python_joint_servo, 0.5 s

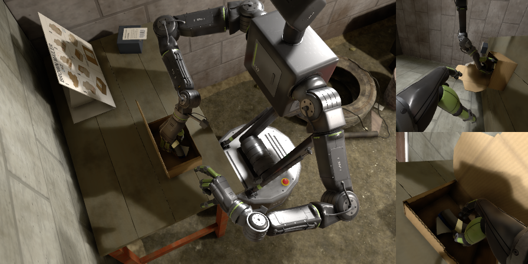R joints 84 24 -104 109 41 -67 82, 469 -2 847, 0 0 -100, 96 29 0, 42, tips 15 18 125, 23 75 126, 6 76 126, -10 40 66, -22 39 59. L joints 15 59 -6 100 134 -62 -111, 468 254 990, 62 -55 -56, 27 82 -50, 96, tips 15 12 123, 24 -106 124, 6 -106 125, -10 -40 67, -22 -39 60. Torso joints 394. Base. Camera 605 584 1995, -19 -45 -87, -91 42 -2
right.servo_j([1.459, 0.419, -1.809, 1.899, 0.712, -1.177, 1.437])
right.gripper.move(0.042)
right.move_thumb(0.015, 0.018, 0.125)
right.move_index(0.023, 0.075, 0.126)
right.move_middle(0.006, 0.076, 0.126)
right.move_ring(-0.010, 0.040, 0.066)
right.move_little(-0.022, 0.039, 0.059)
left.servo_j([0.256, 1.031, -0.112, 1.741, 2.336, -1.084, -1.937])
left.gripper.move(0.096)
left.move_thumb(0.015, 0.012, 0.123)
left.move_index(0.024, -0.106, 0.124)
left.move_middle(0.006, -0.106, 0.125)
left.move_ring(-0.010, -0.040, 0.067)
left.move_little(-0.022, -0.039, 0.060)
torso.move(0.394)
base.move(0.000, 0.000, 0.000)

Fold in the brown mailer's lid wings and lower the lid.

right.servo_j([1.589, 0.537, -1.756, 2.012, 0.858, -1.175, 1.335])
right.gripper.move(0.069)
right.move_thumb(0.015, 0.004, 0.125)
right.move_index(0.023, 0.089, 0.126)
right.move_middle(0.006, 0.090, 0.126)
right.move_little(-0.021, 0.039, 0.059)
left.servo_j([0.258, 1.032, -0.112, 1.744, 2.336, -1.082, -1.932])
left.gripper.move(0.072)
left.move_thumb(0.015, -0.002, 0.124)
left.move_index(0.023, -0.090, 0.125)
left.move_middle(0.006, -0.091, 0.125)
left.move_ring(-0.010, -0.040, 0.066)
left.move_little(-0.021, -0.039, 0.059)
torso.move(0.393)
